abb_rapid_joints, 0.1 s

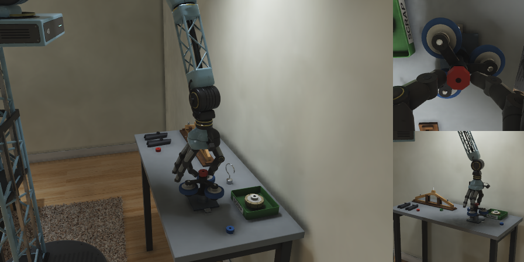R joints 0 79 -23 91 66 25 110, 672 -194 134, 0 0 -100, -100 -3 0, 35, tips 0 -30 175, 30 99 175, 0 28 177, -30 99 175. Torso joints 894. Camera 448 -1281 743, 17 91 -38, 98 -18 1
MoveAbsJ [-0.4,79.0,-23.4,91.3,66.5,25.5,109.6], vmax, fine, tool0;
g_MoveTo 35.0;
Set_thumb [0.0,-30.4,175.2];
Set_index [30.3,99.0,175.1];
Set_middle [0.0,27.9,177.3];
Set_ring [-30.3,98.8,175.1];
Set_torso [893.5];

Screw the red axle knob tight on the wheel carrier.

MoveAbsJ [2.6,77.9,-19.5,91.2,59.6,22.4,89.3], vmax, fine, tool0;
g_MoveTo 38.7;
Set_thumb [0.0,-32.1,175.2];
Set_index [30.3,107.5,170.1];
Set_middle [0.0,29.7,177.5];
Set_ring [-30.3,107.3,169.6];
